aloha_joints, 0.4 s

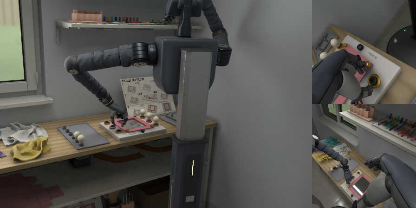R joints 103 28 -33 113 -68 97 -109, 287 -28 1459, -33 38 -87, 76 65 0, 96, tips 15 -12 123, 21 106 124, 4 106 125, -13 107 122, -28 104 102. L joints 61 70 -106 106 114 -38 -87, 334 270 841, 0 0 -100, 11 99 0, 32, tips 15 -23 124, 24 -70 126, 6 -71 125, -10 -40 66, -22 -39 59. Torso joints 800. Base. Camera -1414 618 1503, 91 -30 -28, -30 -95 5
[1.061, 1.228, -1.847, 1.842, 1.984, -0.664, -1.516, 0.34, 0.015, -0.023, 0.124, 0.024, -0.070, 0.126, 0.006, -0.071, 0.125, -0.010, -0.040, 0.066, -0.022, -0.039, 0.059, 1.806, 0.484, -0.575, 1.976, -1.181, 1.695, -1.906, 1.00, 0.015, -0.012, 0.123, 0.021, 0.106, 0.124, 0.004, 0.106, 0.125, -0.013, 0.107, 0.122, -0.028, 0.104, 0.102, 0.800, 0.000, 0.000, 0.000]

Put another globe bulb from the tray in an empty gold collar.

[1.054, 1.174, -1.803, 1.791, 1.986, -0.830, -1.687, 0.15, 0.016, -0.038, 0.121, 0.022, -0.062, 0.124, 0.006, -0.064, 0.123, -0.010, -0.040, 0.064, -0.021, -0.039, 0.057, 1.804, 0.485, -0.575, 1.975, -1.182, 1.696, -1.909, 1.00, 0.015, -0.012, 0.123, 0.021, 0.106, 0.124, 0.004, 0.106, 0.125, -0.013, 0.107, 0.122, -0.028, 0.104, 0.102, 0.800, 0.000, 0.000, -0.001]
